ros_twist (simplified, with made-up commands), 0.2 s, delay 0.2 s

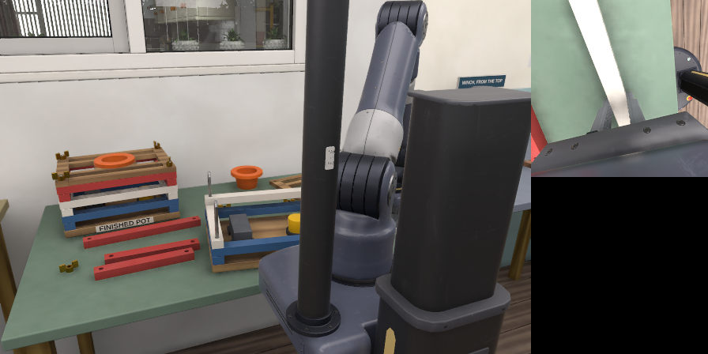R 298 -266 16, 0 0 -100, -100 0 0, 27. Base. Camera -546 417 549, 88 -33 -34, -35 -94 0

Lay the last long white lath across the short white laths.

twist: {linear: {x: 0.001, y: 0.002, z: 0.151}, angular: {x: 0.00, y: 0.00, z: 0.00}}
gripper: {position: 0.000}
cmd_vel: {linear: {x: 0.000, y: 0.000}, angular: {z: 0.00}}
